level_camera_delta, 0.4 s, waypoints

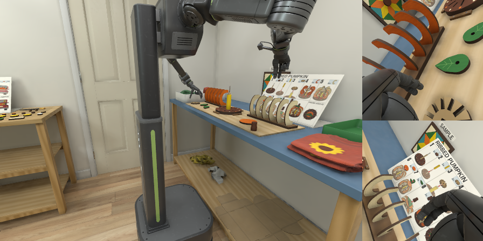R 461 26 846, 0 100 0, 62 0 78, 44, tips 13 11 104, 20 68 105, 5 68 106, -9 34 55, -18 33 50. L 128 224 1510, 0 100 -1, -98 0 20, 81, tips 13 11 103, 20 -89 104, 5 -90 105, -8 -34 56, -18 -33 50. Base. Camera 1088, 0 28 96, 100 1 0

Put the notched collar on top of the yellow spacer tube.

R500501499500500500501t500500500i500500500m500500500r500501499l500500500 L498542500501500500500t500500500r500500499l501500500 B500500500
